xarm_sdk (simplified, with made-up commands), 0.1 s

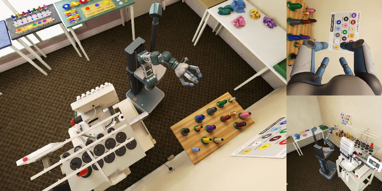R 501 -95 492, 97 10 -21, 22 -69 69, 56, tips 0 -38 158, 38 0 157, 0 38 157, -38 0 157. Base. Camera 519 -688 1338, -24 29 -93, 76 65 1
arm.set_servo_cartesian([500.6, -95.2, 492.2, 106.7, -43.8, 84.1])
arm.set_gripper_position(299)
arm.move_thumb(0.0, -37.6, 157.6)
arm.move_index(37.5, 0.0, 157.2)
arm.move_middle(0.0, 37.8, 157.2)
arm.move_ring(-37.6, 0.0, 157.4)
base.move(0.0, 0.0, 0.0)

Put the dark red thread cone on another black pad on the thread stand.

arm.set_servo_cartesian([500.4, -95.6, 492.2, 106.7, -43.8, 84.1])
arm.set_gripper_position(301)
arm.move_thumb(0.0, -37.8, 157.6)
arm.move_index(37.9, 0.0, 157.3)
arm.move_middle(0.0, 38.2, 157.3)
arm.move_ring(-38.0, 0.0, 157.5)
base.move(45.1, -2.2, -6.0)
